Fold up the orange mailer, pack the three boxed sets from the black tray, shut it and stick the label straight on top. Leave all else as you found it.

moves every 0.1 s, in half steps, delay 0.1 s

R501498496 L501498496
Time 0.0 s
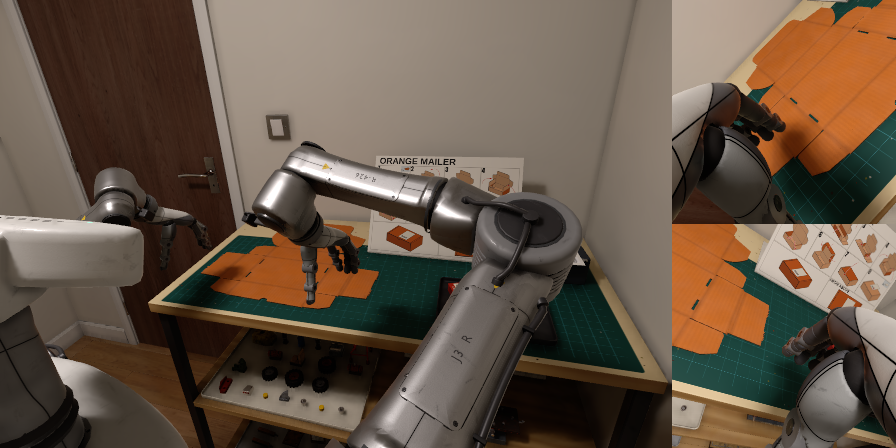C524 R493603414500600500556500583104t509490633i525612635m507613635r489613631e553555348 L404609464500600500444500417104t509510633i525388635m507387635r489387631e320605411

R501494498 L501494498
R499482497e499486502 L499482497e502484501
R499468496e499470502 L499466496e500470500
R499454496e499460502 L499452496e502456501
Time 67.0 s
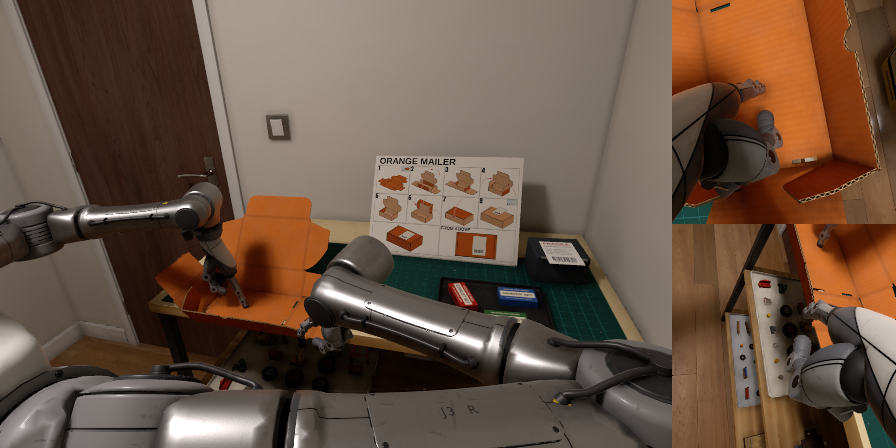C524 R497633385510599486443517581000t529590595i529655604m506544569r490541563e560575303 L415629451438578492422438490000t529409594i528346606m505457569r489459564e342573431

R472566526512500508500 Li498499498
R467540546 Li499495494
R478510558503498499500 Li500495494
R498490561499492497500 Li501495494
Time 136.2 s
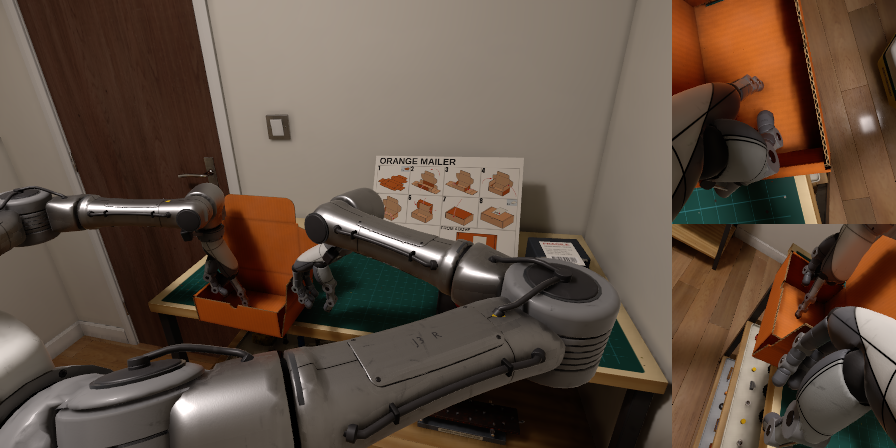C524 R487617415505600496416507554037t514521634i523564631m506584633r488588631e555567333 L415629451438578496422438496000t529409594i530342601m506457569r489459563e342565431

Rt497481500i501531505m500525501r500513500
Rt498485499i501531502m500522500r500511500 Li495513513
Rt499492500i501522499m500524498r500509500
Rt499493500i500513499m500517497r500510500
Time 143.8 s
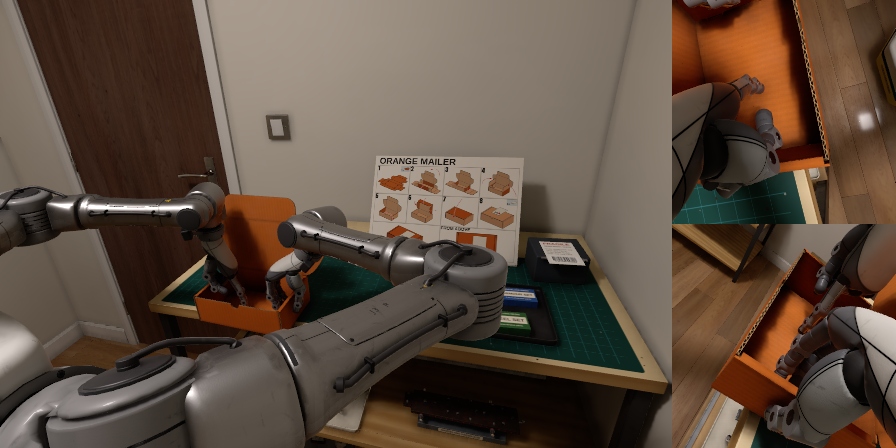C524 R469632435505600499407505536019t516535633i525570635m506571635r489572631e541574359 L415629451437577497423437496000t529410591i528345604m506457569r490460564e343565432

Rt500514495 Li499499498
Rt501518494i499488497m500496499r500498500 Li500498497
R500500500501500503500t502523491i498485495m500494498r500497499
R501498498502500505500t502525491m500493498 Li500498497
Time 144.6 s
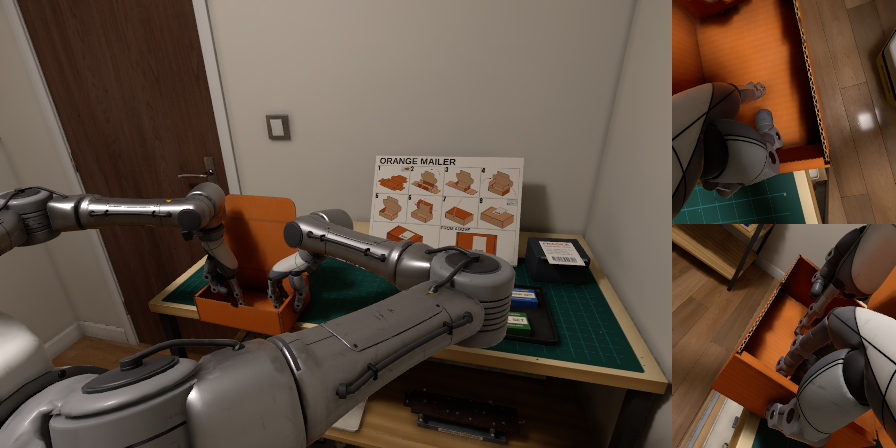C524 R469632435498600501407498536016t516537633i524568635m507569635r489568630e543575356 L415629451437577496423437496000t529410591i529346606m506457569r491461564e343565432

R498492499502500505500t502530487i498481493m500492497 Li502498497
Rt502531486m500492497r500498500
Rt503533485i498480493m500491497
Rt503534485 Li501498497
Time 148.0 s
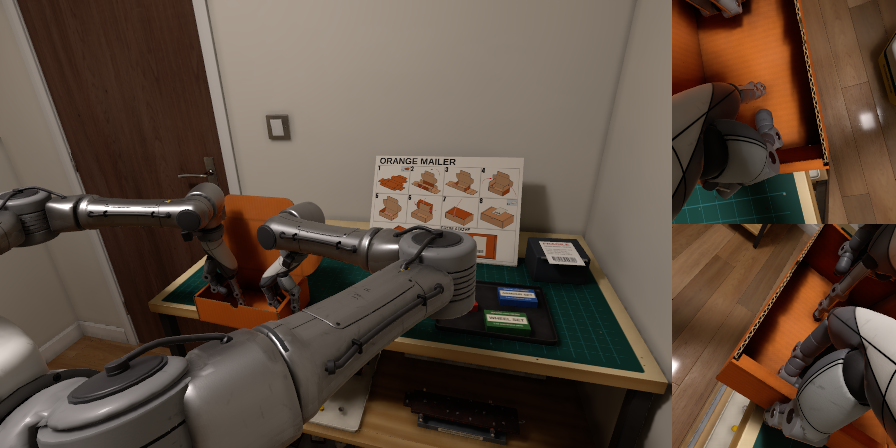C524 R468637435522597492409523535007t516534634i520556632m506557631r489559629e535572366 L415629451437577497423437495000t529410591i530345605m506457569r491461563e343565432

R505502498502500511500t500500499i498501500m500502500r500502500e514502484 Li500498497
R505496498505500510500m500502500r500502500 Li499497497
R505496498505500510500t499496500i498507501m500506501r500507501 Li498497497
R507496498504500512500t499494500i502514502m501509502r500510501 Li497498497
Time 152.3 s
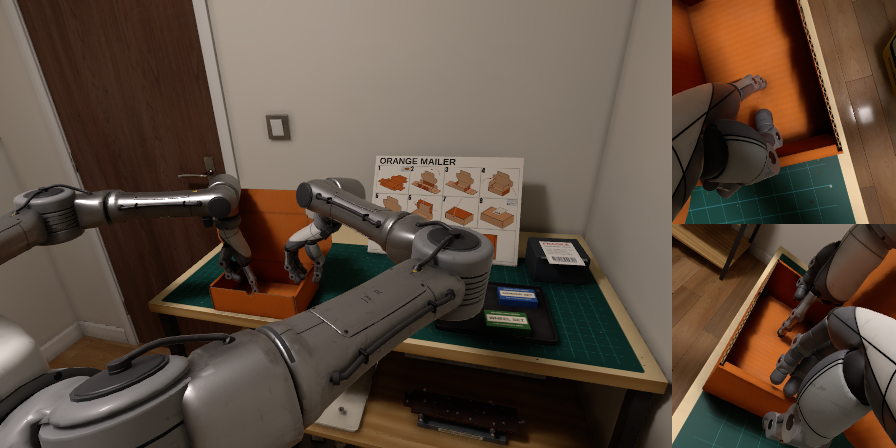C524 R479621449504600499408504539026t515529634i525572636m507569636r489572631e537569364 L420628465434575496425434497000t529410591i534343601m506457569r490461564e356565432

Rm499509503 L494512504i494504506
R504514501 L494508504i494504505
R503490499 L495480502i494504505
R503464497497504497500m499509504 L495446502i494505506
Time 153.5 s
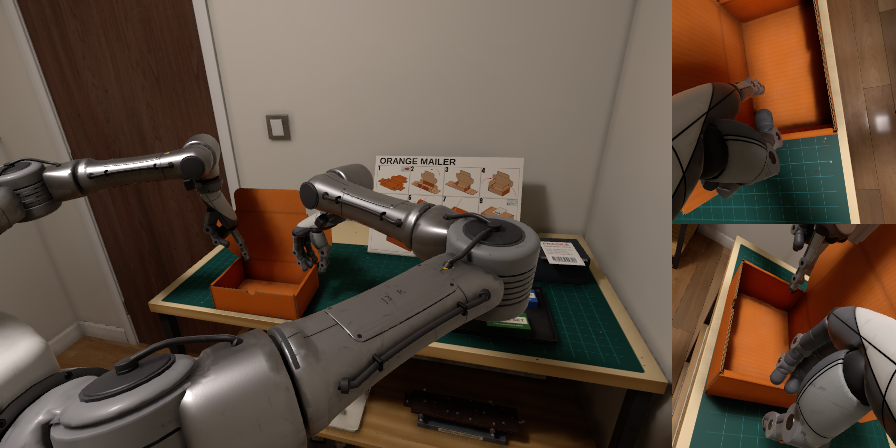C524 R485611443502600500425501566027t515529634i525572636m506572636r489572631e548560349 L415604464443582493421443479000t529410591i528345605m506457569r491461564e340551430

R517486476504528501500e518492468 L465494490512476477500
R517490476503528503500 L465496492510476476500
R516492478503528503500 L465498492510476476500
R517488481504528501500 L464496494512476477500
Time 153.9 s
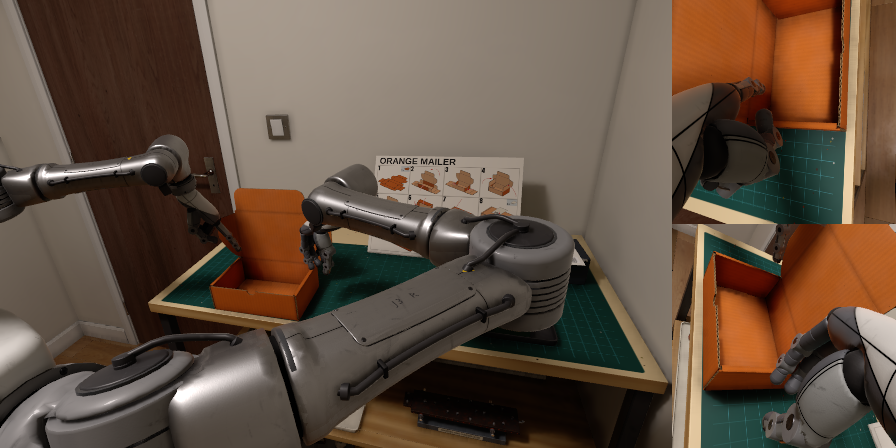C524 R489608438500600503441498581027t515529634i525572636m506572636r489572631e552558341 L408603463459591492418460460000t529410591i529345605m506457569r491461564e323552427

R518488479502528501500 L465496492512474477500
R518488479503528503500 L465496490512476477500
R516490478503528503500 L465496490512476477500
R516490478504530501500 L465496490512476477500
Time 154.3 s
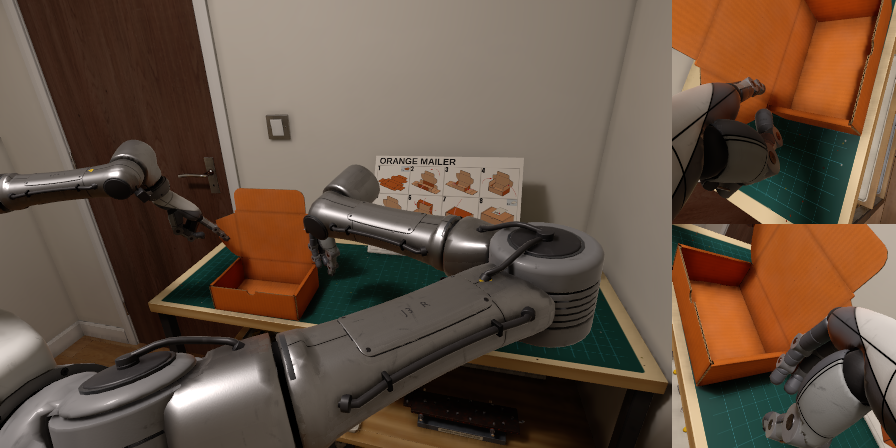C524 R493606434499600505459495591027t515529634i525572636m506572636r489572631e555558334 L402603461477597495421478442000t529410591i529345605m506457569r491461564e307555420

R516490478504530501500 L465498490512476477500
R518490479501528503500 L465498490512476477500
R518488479501528503500 L465498490512476477500
R517488481504528501500 L467498491512478477500
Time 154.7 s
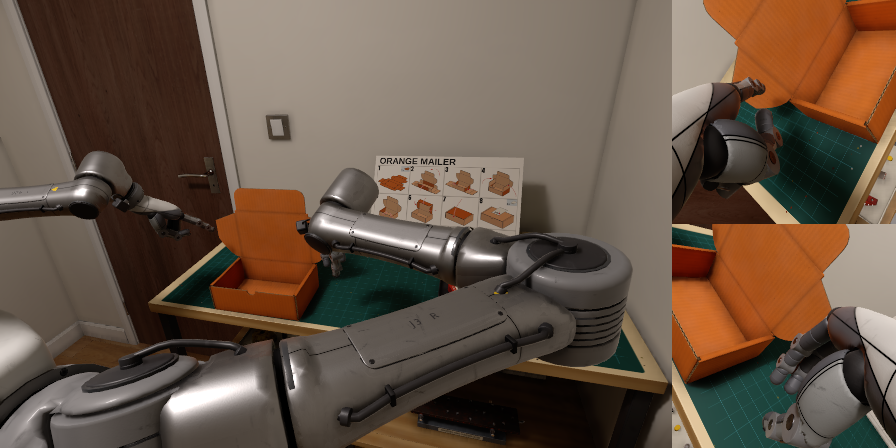C524 R497604430499600507480493598027t515529634i525572636m506572636r489572631e556558329 L395602460494600502431498428000t529410591i529345605m506457569r491461564e294557412

R509492486502518501500 L479498493507486486500
R503498492500506500500 L491500497502494494500
hold
hold
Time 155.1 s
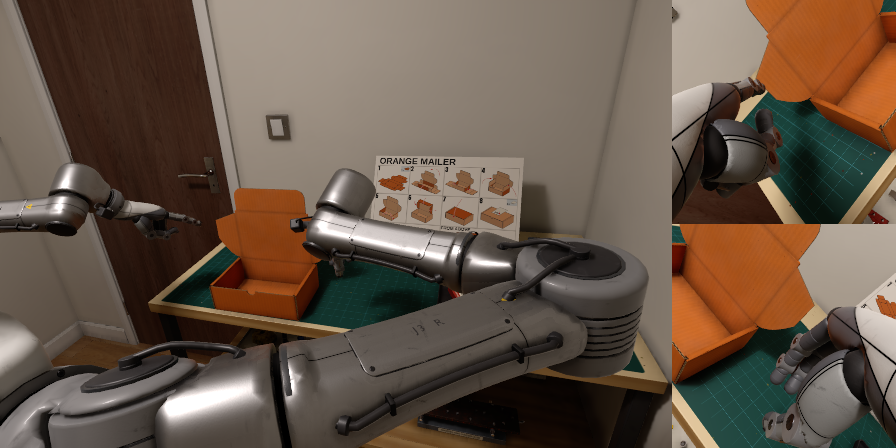C524 R499602428499600509491491599027t515529634i525572636m506572636r489572631e557558327 L392602459503600507438507422000t529410591i529345605m506457569r491461564e289559408

hold
hold
L499496496
R499496496 L498496495
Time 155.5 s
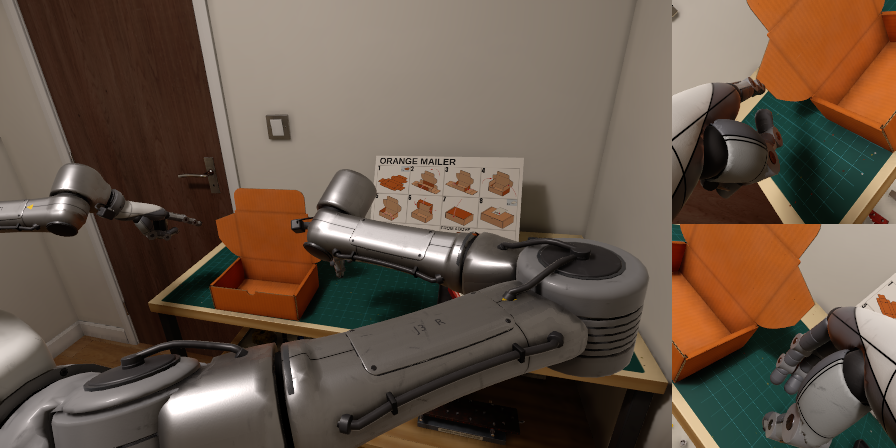C524 R499602428499600509491491599027t515529634i525572636m506572636r489572631e557558327 L392602459503600507438507422000t529410591i529345605m506457569r491461564e289558408

R499496496 L496496494
hold
hold
hold
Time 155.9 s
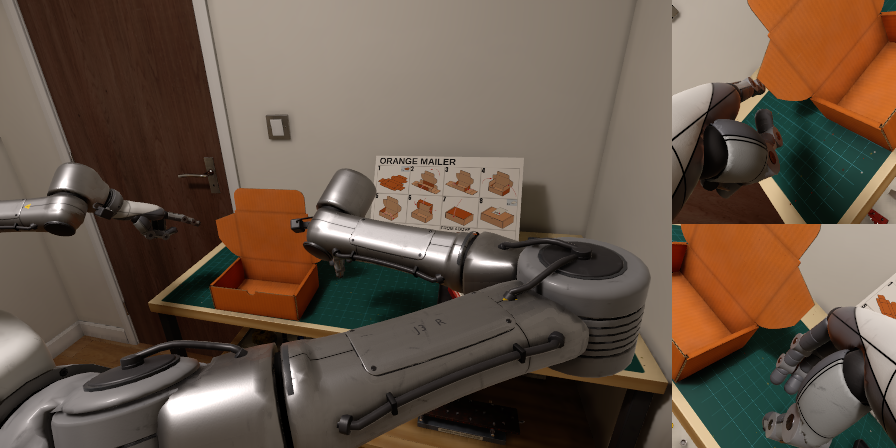C524 R499602428499600508491491599027t515529634i525572636m506572636r489572631e557558327 L391602459503600507438507422000t529410591i529345605m506457569r491461564e289558407

Lt500501501
Lt497510516i499502502m500501506r500500502
R499498497 Lt489544542i498504503m500487532r498497524
Lt480600538i496510506m500454551r496471552
Lt481611513i497507503m501409539r496423552
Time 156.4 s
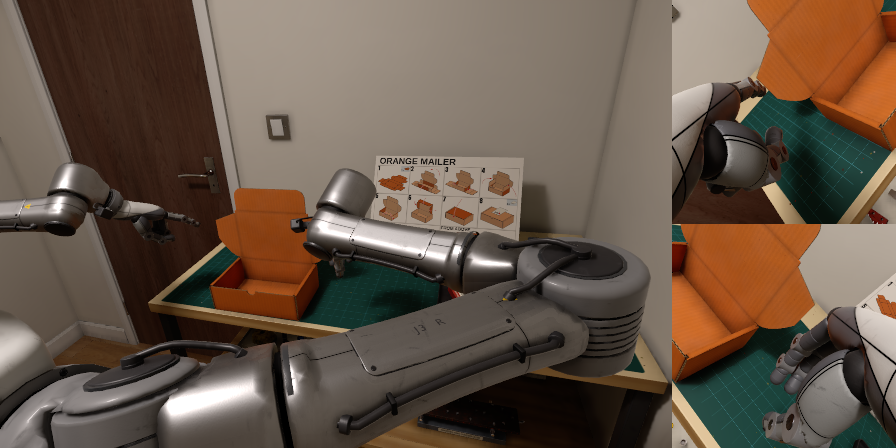C524 R499602428499600508491491599027t515529634i525572636m506572636r489572631e557558327 L391602459503600506438507422034t519449631i527350609m506447600r489458589e289558408

Lt487588486i498507502m501417515r497402522
Lt495545478i499504501r501429498
Lm501479492r503469489
Lt499507494i500501501m500490495r502487492
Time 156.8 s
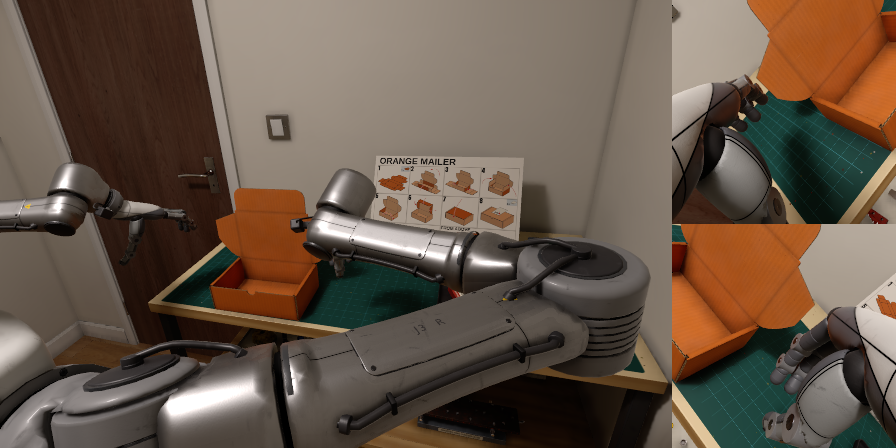C524 R499602428499600508491491599027t515529634i525572636m506572636r489572631e557558327 L391602459503600506438507422104t506536617i525358611m507363615r488365613e289558408

Lr501492495
Rt500500501i500501500
Rt498489502i501516500m500507500r500503500
Rt494465500i501541494m500530498r500518501
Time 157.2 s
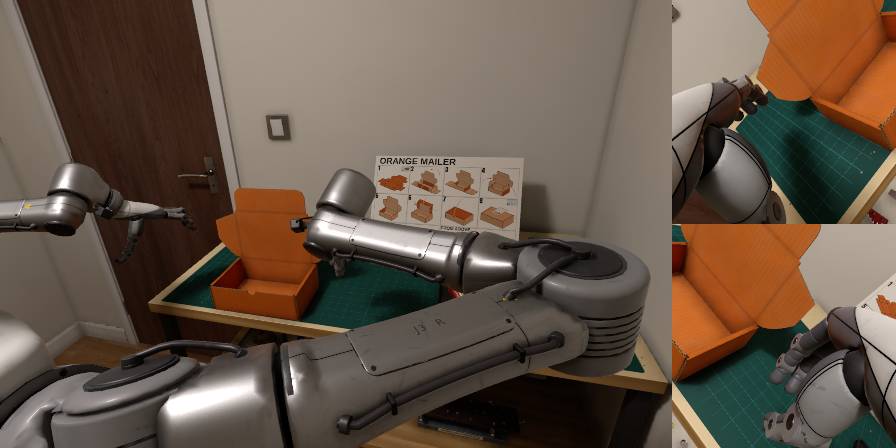C524 R499602428499600508491491599031t515527635i525575636m507573636r489572631e557558327 L391602459503600506438507422104t506539615i525358612m506357612r488357609e289558408

Rt492447491i500555486m500548491r500544494
Rt493445481i499552478m500558480r500560483
Rt496463482m500539482r500552478
Rt498482488i499516488
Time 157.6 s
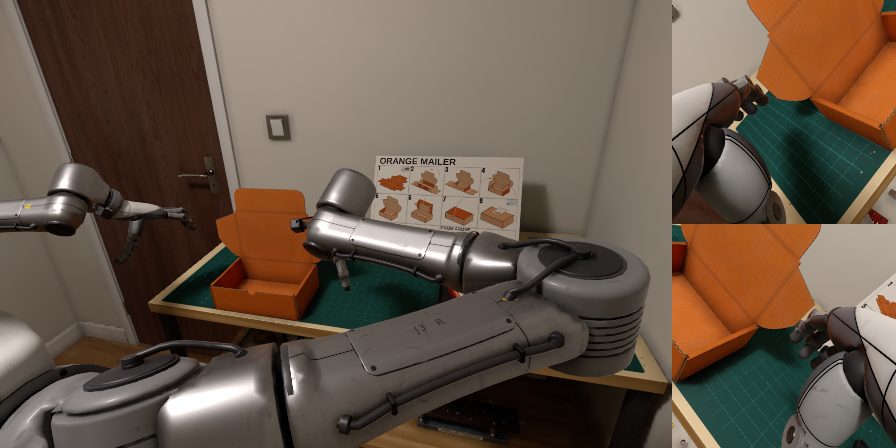C524 R499602428499600508491491599104t507474625i525636617m507633620r489631618e557558327 L391602459503600506438507422104t506539615i525358612m506357612r488357609e289558408

Rm500510492r500512490
hold
Rt500498497
hold
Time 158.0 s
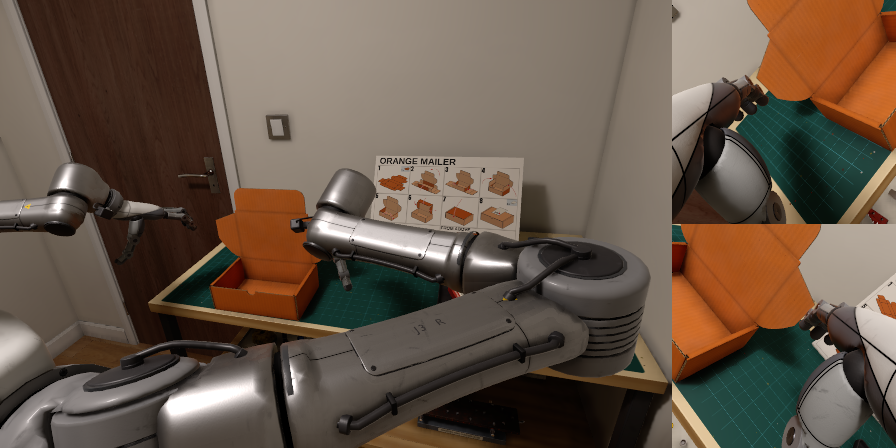C524 R499602428499600508491491599104t506461616i525642612m507643612r489643608e557558327 L391602459503600506438507422104t506539615i525358612m506357612r488357609e289558408

hold
R543506504500504500500i500498503m500497503r500498502
R587512511498508499500t500504503i500494506m500494506r500494506
R608516512497510501500t501508506i500491509m500491509r500491509e507490468
R606518512497512501500t501509509i500489509m500489509r500489510
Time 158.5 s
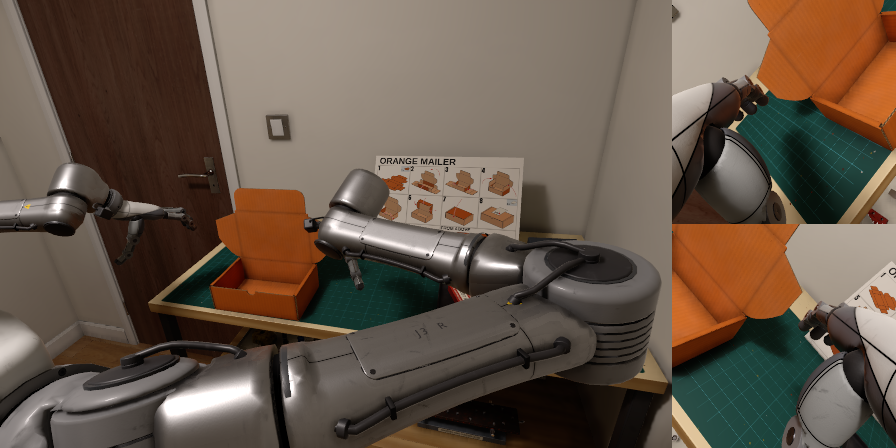C524 R510604429499600507494493600104t506462616i525638616m507639616r489640612e558557322 L391602459503600506438507422104t506539615i525358612m506357612r488357609e289558408

R606516512498512499500t501512509i500489509m500489509r500489509
R604516511498510499500t501511506i500489508m500489508r500489509
R604516513498510499500t501511505i500489508m500489508r500489508
R604516513498510499500t501508503i500488507m500488507r500489507
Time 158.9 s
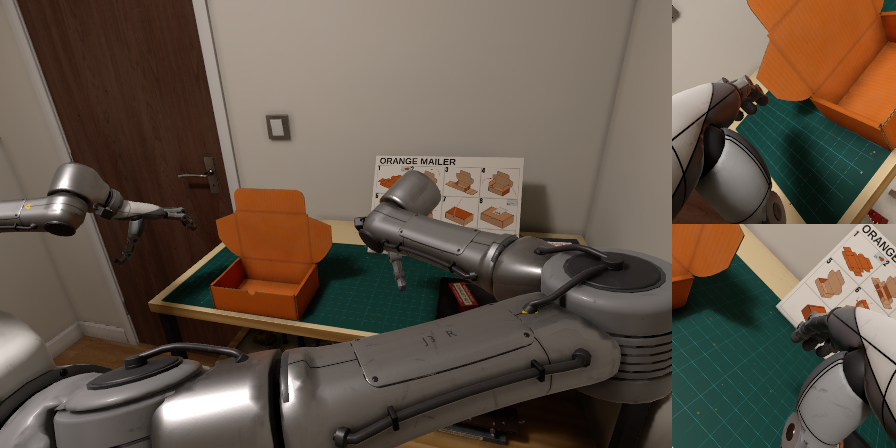C524 R533608432499600505502495600104t507476626i525625627m507626627r489626624e559556318 L391602459503600507438507422104t506539615i525358612m506357612r488357609e289558407

R605516513499512497500i500488507m500488507r500488506
R604514513499512497500t500502500i500488505m500488504r500489504e498504512
R604514513498510499500t500503501i500488502m500489502r500489502
R603514515498510499500t501506504i500488501m500489501r500490501
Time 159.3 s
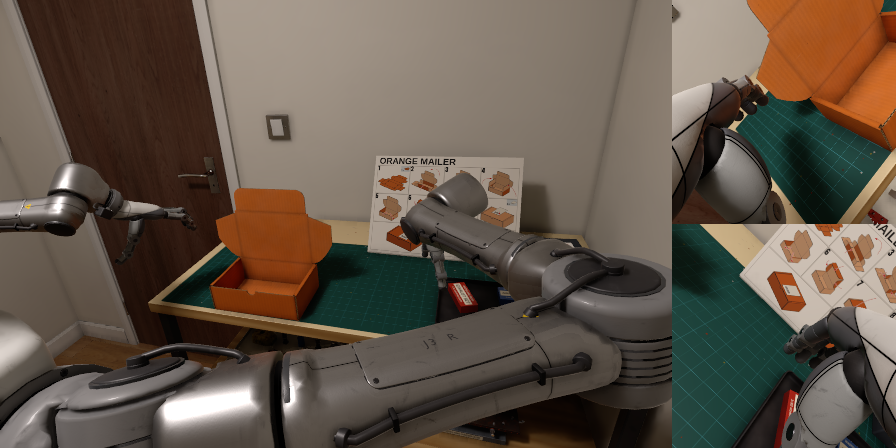C524 R556612435499600503510497599104t508483629i525610636m507611635r489612631e559557320 L392602459503600507438507422104t506539615i525358612m506357612r488357609e289558408

R603516515499512497500t501509504i500493499m500489500r500490500
R604516513499512497500t501511503i500494499m500489500r500490500
R604516513499510497500t502511502i500492500m500489500r500489500
R604516513499510497500t502510501i500490500m500494500r500489500
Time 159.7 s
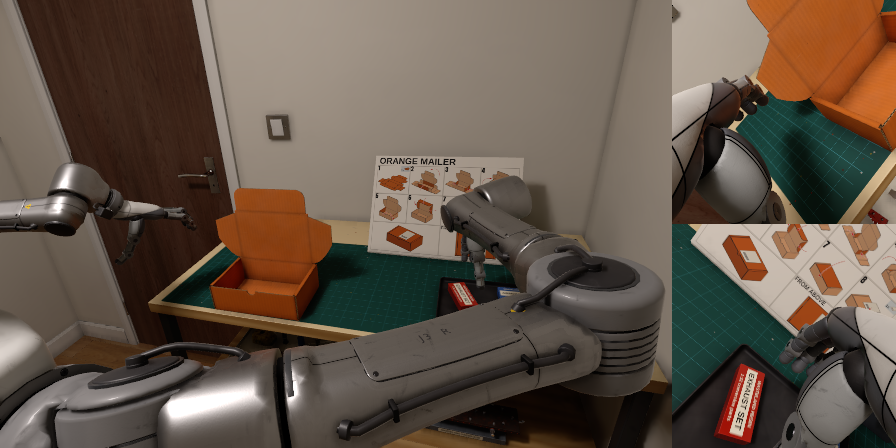C524 R579616438499600502517498599088t509493633i524599635m506597635r489599631e557561327 L392602459503600507438507422104t506539615i525358612m506357612r488357609e289558407

R603514515497512497500t502510500i500495500m500495500r500495500
R595514514497510497500t502511500i500495500m500496500r500496500
R557508507499506497500t502510500
Rt500503500i500497500
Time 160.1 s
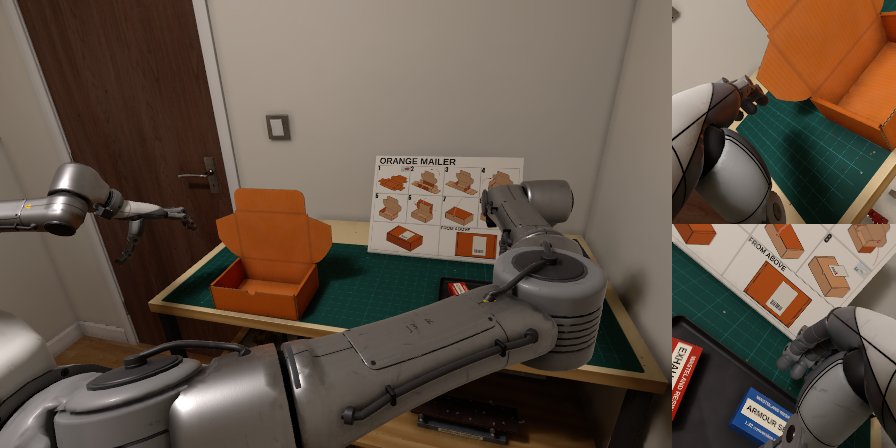C524 R600620441499600500524500597068t511506634i524591635m506590635r489591631e553565340 L392602459503600507438507422104t506539615i525358612m506357612r488357609e289558407

R499494497t501516499i500489499m500494499
Rt500502500i500499500m500499500
R498502499t500504500i500499500m500499500
R497530501t499496500i500505500m500503500e494512517
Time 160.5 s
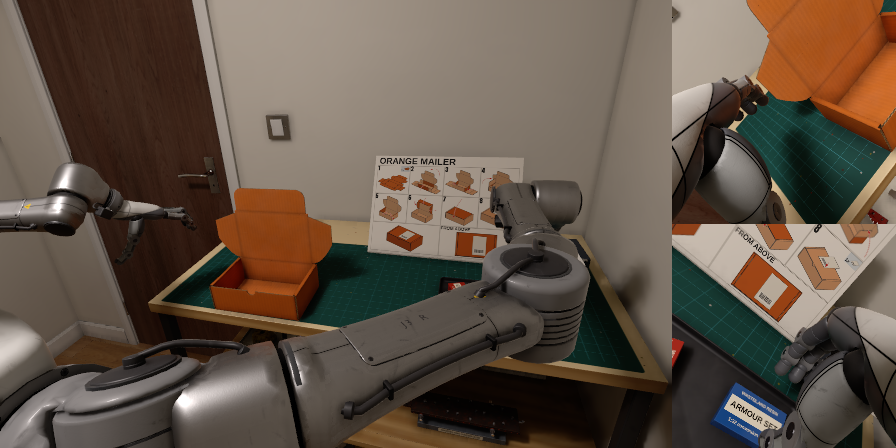C524 R601619441500600500524500597054t513516634i524585635m506586635r489590631e553566340 L391601458503600507438507422104t506539615i525358612m506357612r488357609e289558407

R496558501m500502500e493522514
R496564499e492532512
R497554497
R497546497
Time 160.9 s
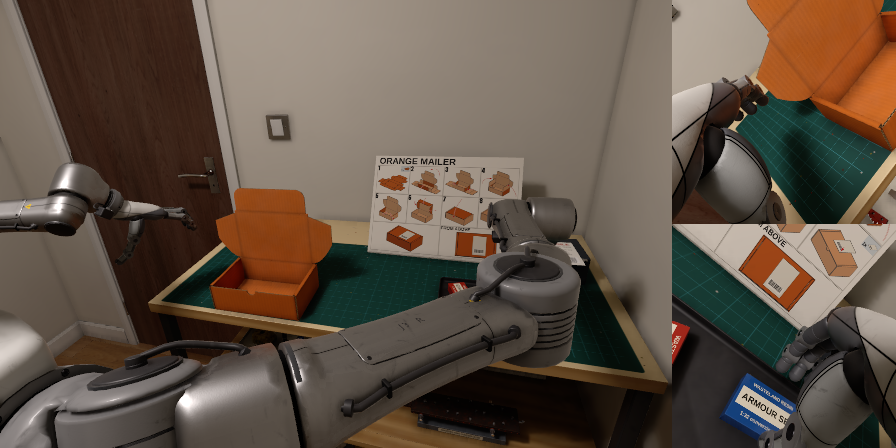C524 R600631442500600500524500597059t512513634i524588635m506589635r489590631e552571341 L392602459503600506438507422104t506539615i525358612m506357612r488357609e289558407

R496542499
R496526499
hold
hold
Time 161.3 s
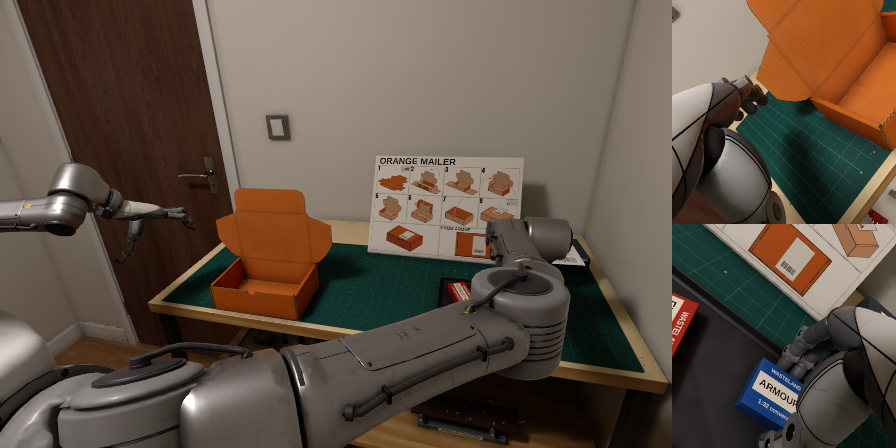C524 R600638442500600500524500597059t512513634i524588635m506588635r489590631e551574342 L391602459503600507438507422104t506539615i525358612m506357612r488357609e289558407

hold
Rt500502500i500498500m500499500r500498500
Rt501505500i500495500m500495500r500495500
hold
Ri500495500r499495500
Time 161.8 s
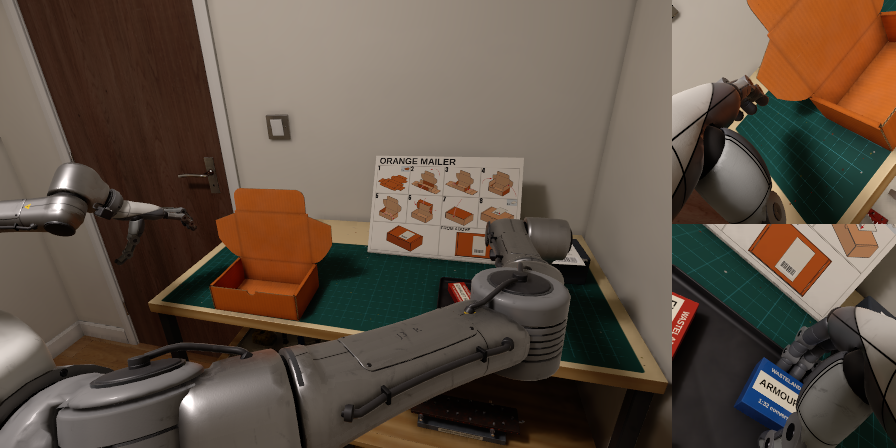C524 R600638442500600500524500597054t513515634i524585635m506585635r489586631e551574342 L391602459503600507438507422104t506539615i525358612m506357612r488357609e289558407

Rt501505500i500496500m500496500r499495500
Ri500496500m500496500r500495500
Ri500496500m500496500r500495500
Rt500499500i500496500m500496500r500495500
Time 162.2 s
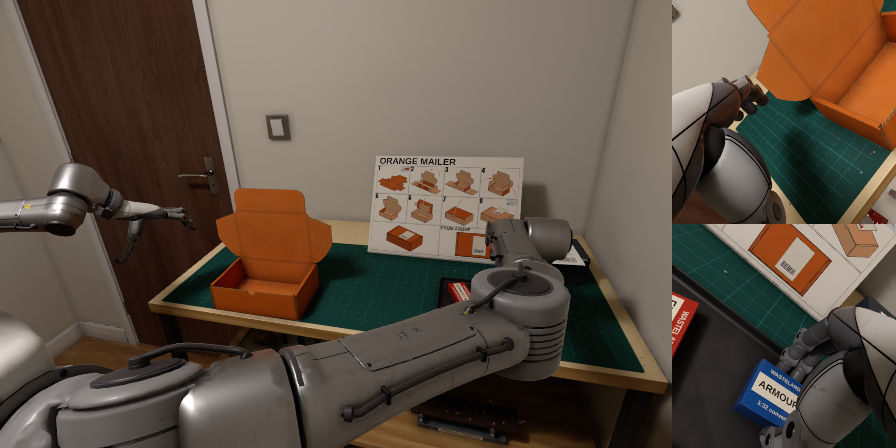C524 R600638442500600500524500597048t513517634i525581635m506581635r489580631e551574342 L391602459503600507438507422104t506539615i525358612m506357612r488357609e289558408

Ri500496500m500501500r500501500
Ri500496500m500501500r500501500
Rt500501500i500496500
Rt500506500i500498500m500498500r500499500
Rt501514498i500494499m500496499r500498500
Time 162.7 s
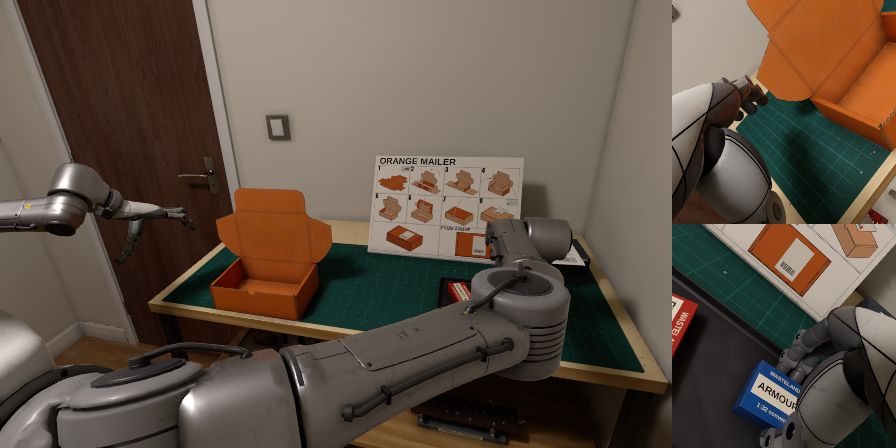C524 R600638442500600500524500597047t513517634i525580635m506580635r489580631e551574342 L391602459503600507438507422104t506539615i525358612m506357612r488357609e289558407

Rt502521497i499490498m500494499r500497499
Rt501521497i499489498m500494499r500497499
Rt501521497i499487498m500493499r500496499
Rt501520496r500497500
Rt501520496m500493498
Rt501520496
R497494497t501520496r500496499
R497456497t501520496
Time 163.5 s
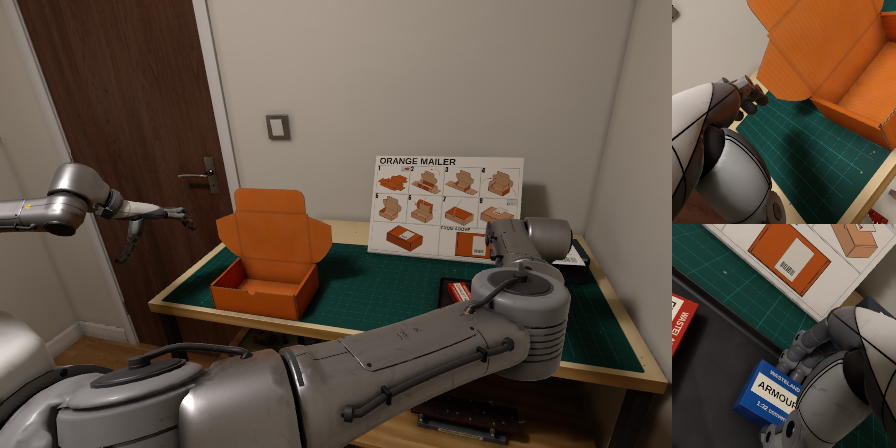C524 R600638442500600500524500597045t513518634i525579636m507579635r488580631e551574342 L391602459503600506438507422104t506539615i525358612m506357612r488357609e289558407

R497410497t501521496
R487386495500498500500t501521496
R470390496500494500500t501521496r500497500e506446487 Le503502503
R438420495500486500500t501521496e510454476
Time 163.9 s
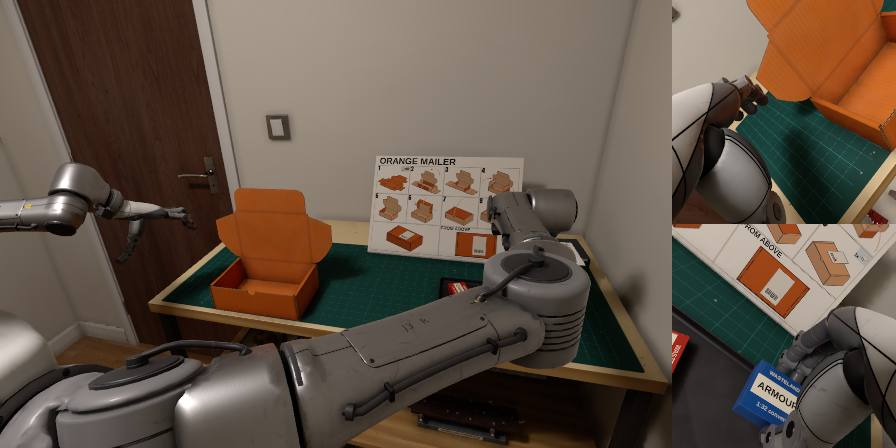C524 R598618441500600500523500597045t513518634i525578636m507579635r488579631e554564338 L391601459503600507438507422104t506539615i525358612m506357612r488357609e289558407

R411452494500478500500t501521496
R393478492499474502500t501521496
R386488492499474502500t501521496
R384496491499474502500t501521496r500496499
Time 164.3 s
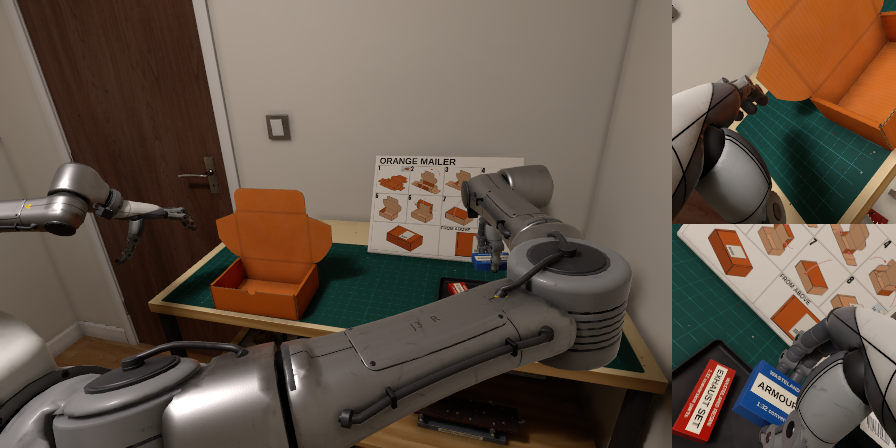C524 R577611440501600500506500600045t513518634i525578636m507579635r488579632e556559329 L392602459503600506438507422104t506539615i525358612m506357612r488357609e289558407

R386496492499472502500t501521496
R386496492499472502500t501521496m500494499e501496496
R384496491499472502500t501521496r500497499e499492502
R384498491499472502500t501521496
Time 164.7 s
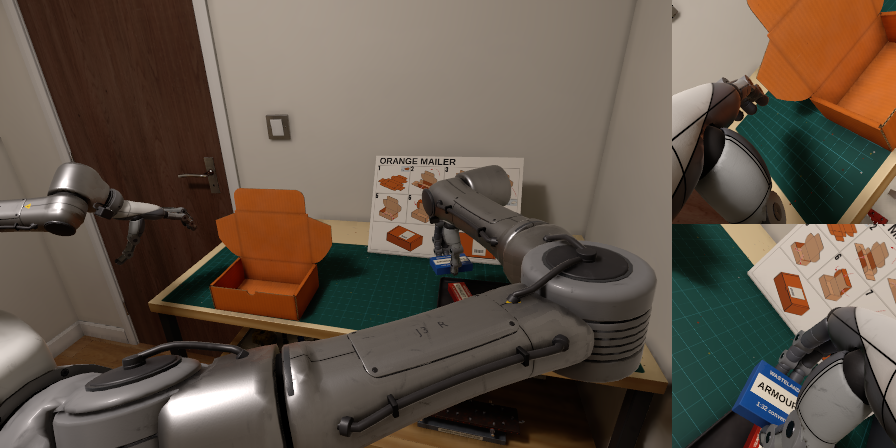C524 R553611439501600500486500599045t513518634i525578636m507579635r488579631e557557326 L392602459503600506438507422104t506539615i525358612m506357612r488357609e289558408

R386498492499474504500t501521496
R386496494499474504500t501521496
R386496494499472502500t501521496
R386496494499472502500t500521496
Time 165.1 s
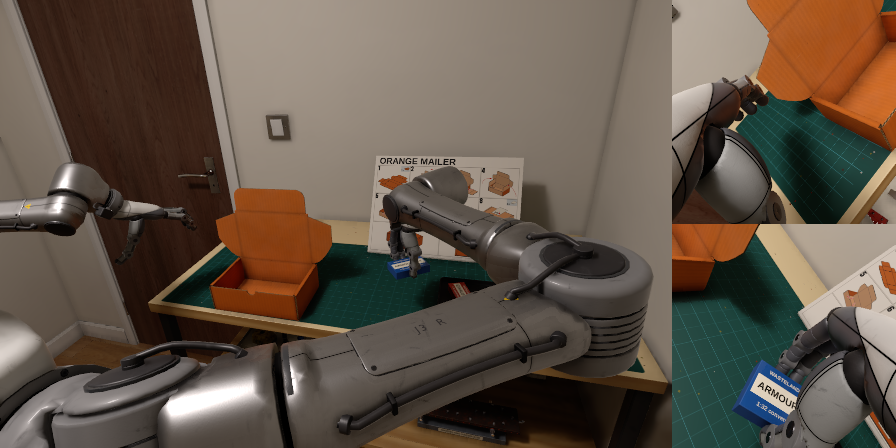C524 R530610438501600500467500594045t513518634i525578636m507579635r488579631e557558328 L391602459503600506438507422104t506539615i525358612m506357612r488357609e289558408

R386496492499472502500t500521496e489506537
R385498496499470502500t500521496e486502542
R388498499500466500500t500521496
R394500506500464500500t500521496
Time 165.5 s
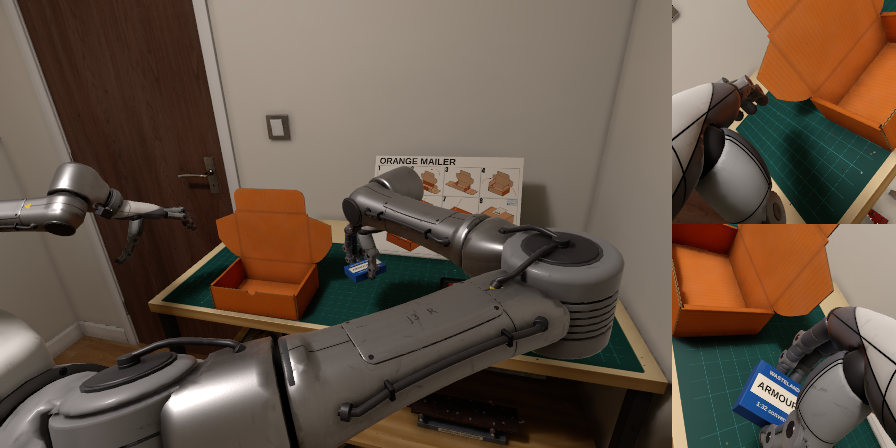C524 R506610437501600500447501585045t513518634i525578636m507579635r488579631e554558335 L391602459503600506438507422104t506539615i525358612m506357612r488357609e289559407

R401496512499462502500t500521496 L500494500
R408502515499462502500t500521496
R418502518499462502500t500521496
R425502520499460502500t500521496
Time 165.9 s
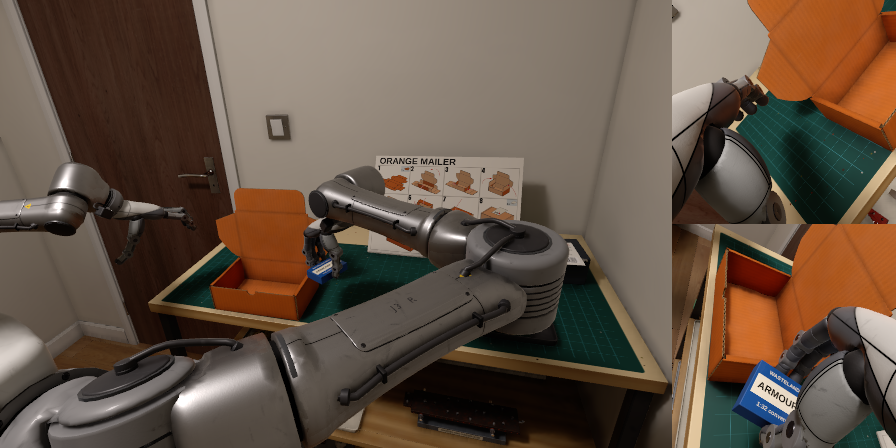C524 R486611441501600500425501567045t513518634i525578636m507579635r488579631e548561349 L391602459503600506438507422104t506539615i525358612m506357612r488357609e289559408

R429502522502460501500t500521496i499488497
R430502524502462501500t500521496r500498500e454514566
R432506525500462500500t500521496e446512570
R436518526500464500500t500521496e443522567
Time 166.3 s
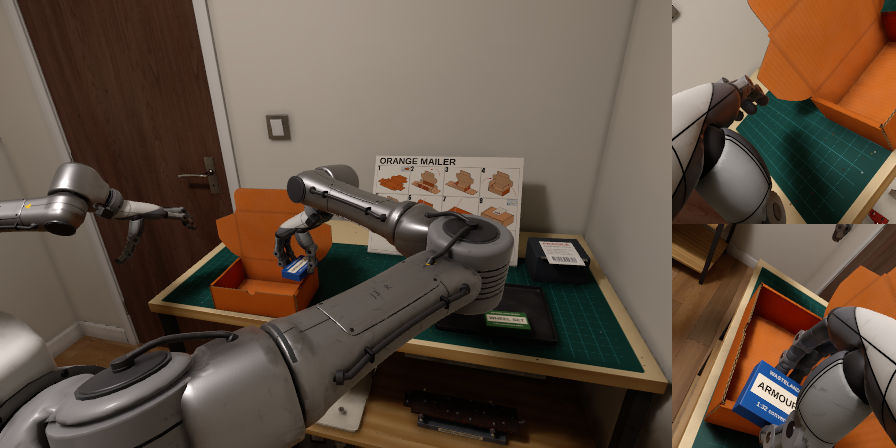C524 R471612446500600500409500542045t513518634i525578635m507579635r488579631e539564362 L391601459503600507438507422104t506539615i525358612m506357612r488357609e289558408

R442538526500470500500t500521496r500497499e443532561
R464556525500482500500t500521496e456536542
R483570524502492501500t500521496e467542527
R497574520t500521496e474544519
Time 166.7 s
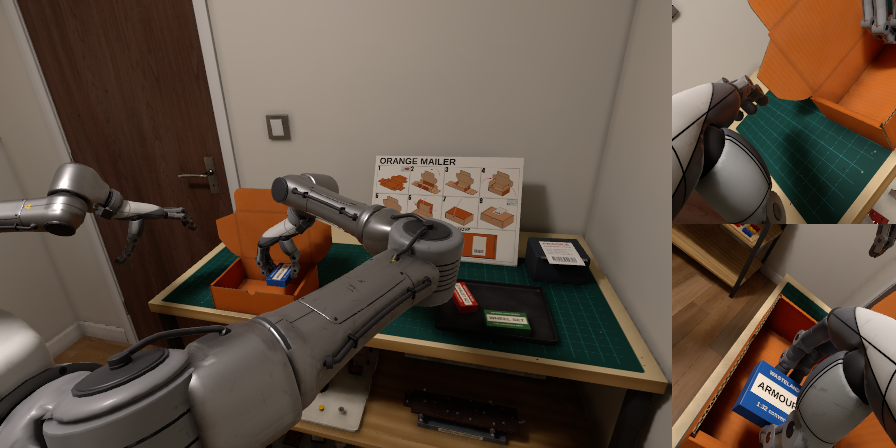C524 R462623452500600499404500528045t513518634i525578635m507579635r488579631e529571372 L391602459503600506438507422104t506539615i525358612m506357612r488357609e289558408

R499570515t500521496
R499560508t500521496
R501546503t500521496
R503526499t500521496
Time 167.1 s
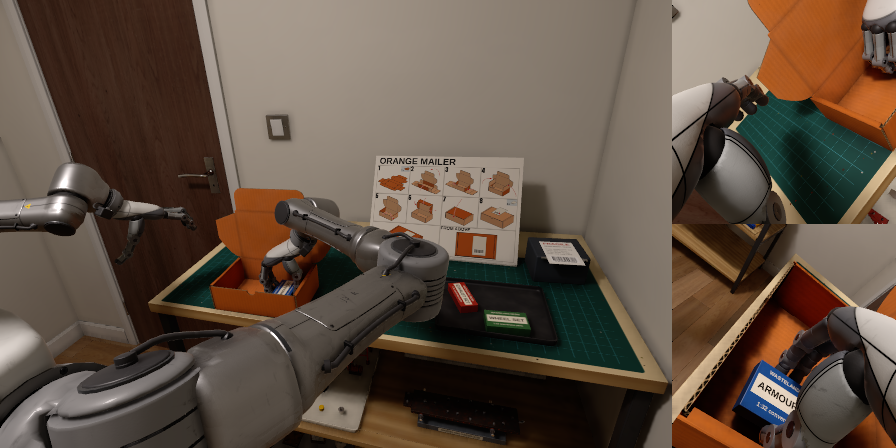C524 R462637455500600500404500528045t513518634i525578635m507579635r488579631e526579373 L391602459503600506438507422104t506539615i525358612m506357612r488357609e289558407

Rt500521496
Rt500521496
Rt500521496
Rt500521496r501498500
Rt500521496
Rt500521496
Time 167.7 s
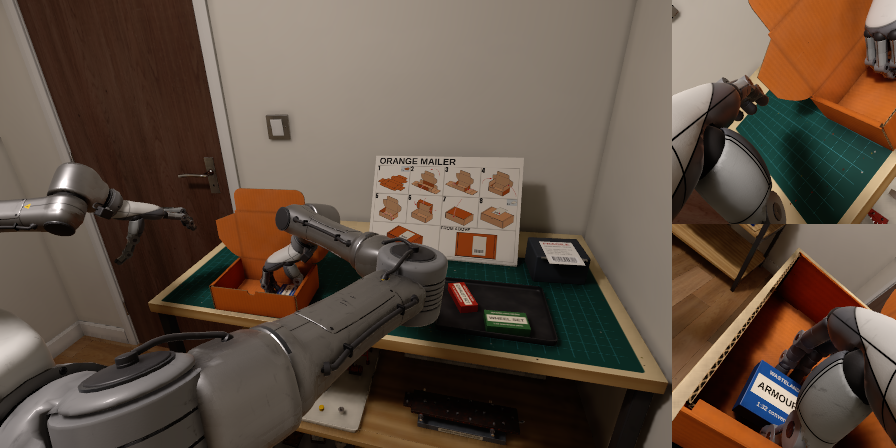C524 R462638455500600500404500528045t513518634i525578635m507579635r489579631e526580373 L391602459503600506438507422104t506539615i525358612m506357612r488357609e289558407

R503498499t500521496r500497500
Rt500521496
Rt500521496
Rt500521496r500496499
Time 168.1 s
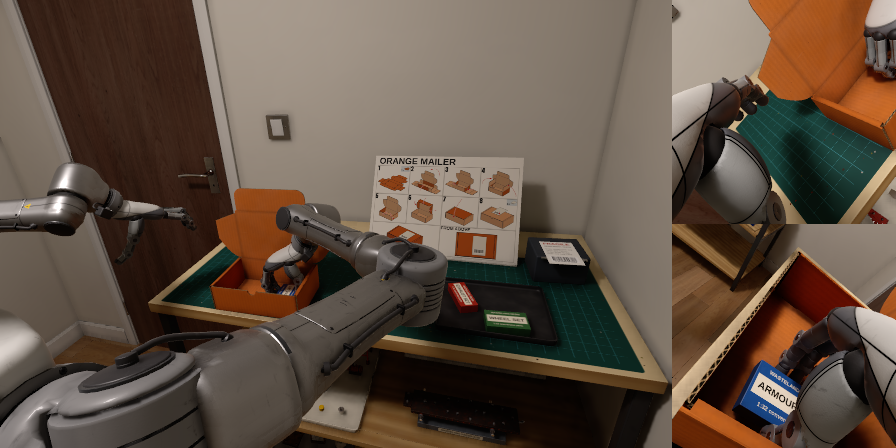C524 R463638455500600500404500528045t513518634i525578635m507579635r489579632e526580373 L391602459503600506438507422104t506539615i525358612m506357612r488357609e289558408

Rt500521496
Rt500511499i500494499m500497499r500498500
Rt500501500i500500501m500500501r500501500
Rt500499500i500501500m500501500
R501496496m500501500r500501500
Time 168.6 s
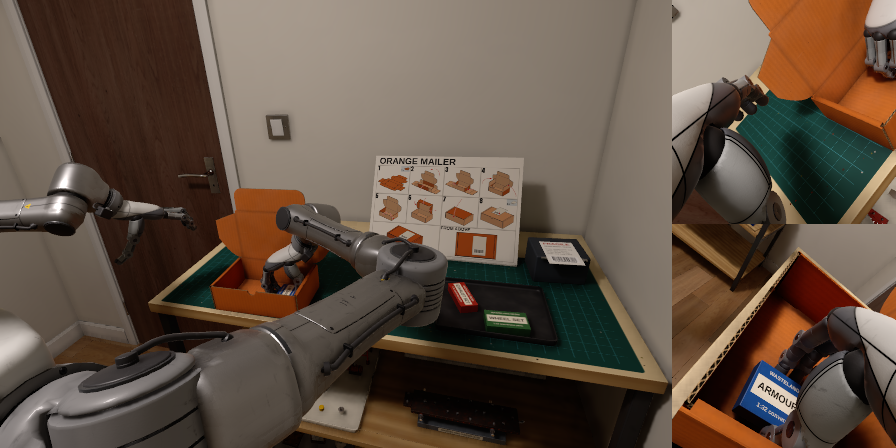C524 R463638455500600500404500528047t513517634i525579636m507580636r489580632e526580373 L391602459503600506438507422104t506539615i525358612m506357612r488357609e289558408

Rt500500499i500501499m500501499r500501500
Rt500499500i500501500m500501500r500502500
Rt500497500i500504500m500503500r500504500
Ri500503500m500503500r500503500
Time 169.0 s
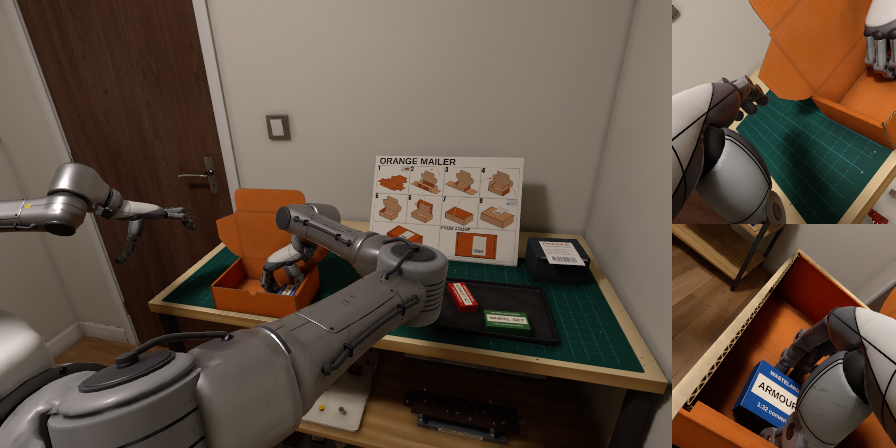C524 R463638455500600500404500528050t513515634i525581635m507581635r489582632e526579373 L391602459503600506438507422104t506539615i525358612m506357612r488357609e289558408

Rt500499500i500503500m500504500r500503500
Ri500502500r500502500
Rt500501500r500502500
hold
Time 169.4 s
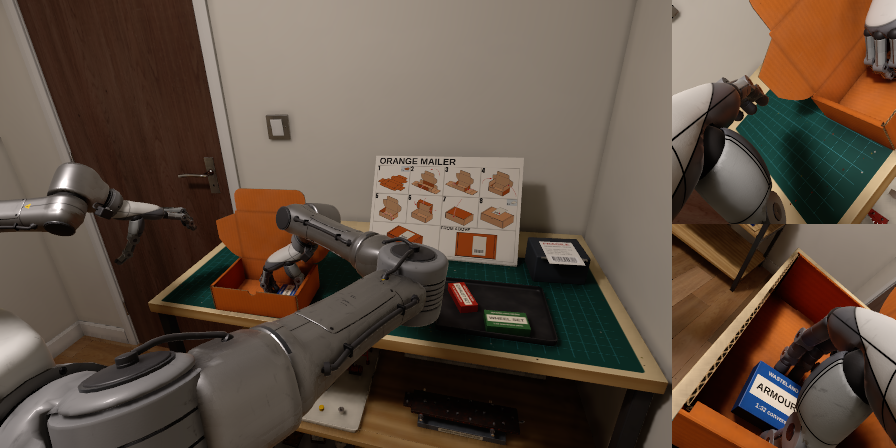C524 R463638455500600500404500528055t513514634i525585635m507585635r489586632e526579373 L391602459503600506438507422104t506539615i525358612m506357612r488357609e289558408

hold
Rt500502500
R501476496
R499438496
R499406496t500501500e505450504
R498398493e502444507
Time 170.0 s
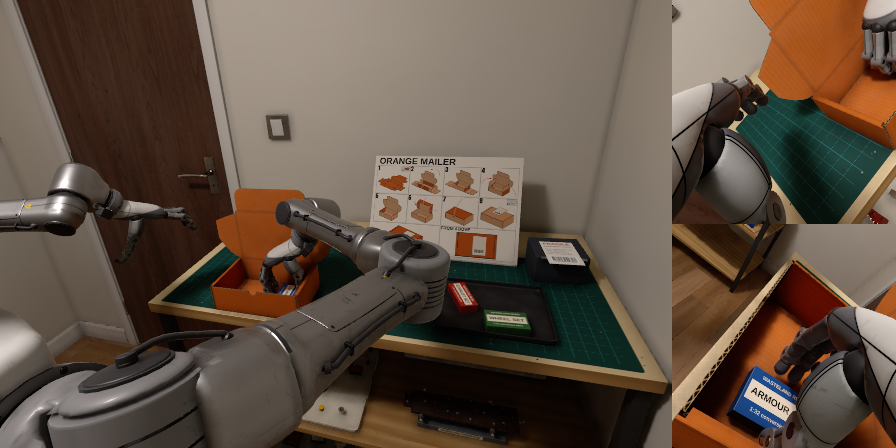C524 R463629455500600500404500528054t513516634i525585635m507585635r489586632e528573373 L391602459503600506438507422104t506539615i525358612m506357612r488357609e289558407

R500420494
R501462496
R501492498
hold
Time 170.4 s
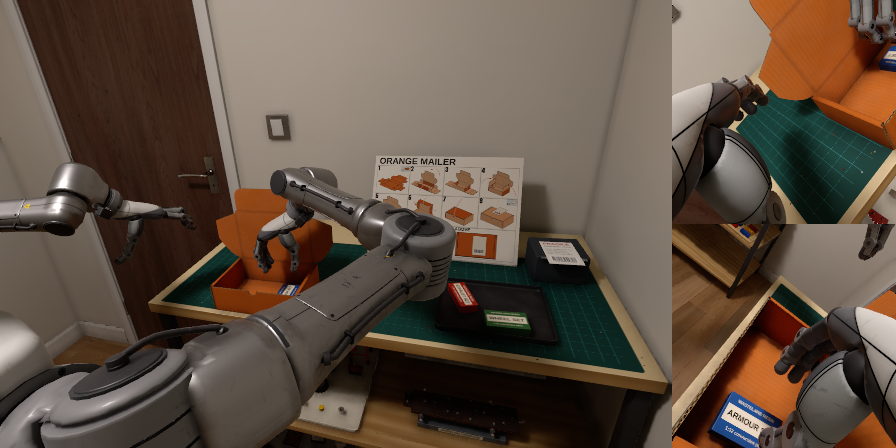C524 R463616454500600500404500528053t513516634i525585635m507585635r489586632e528568373 L391602459503600506438507422104t506539615i525358612m506357612r488357609e289558408

R501498498
R507484479500502500500t500497500i500504500m500504500r500503500
R520458450500506500500t499494500i500507500m500507500r500507500
R531452441500514500500t498490500i500510500m500510500r500510500
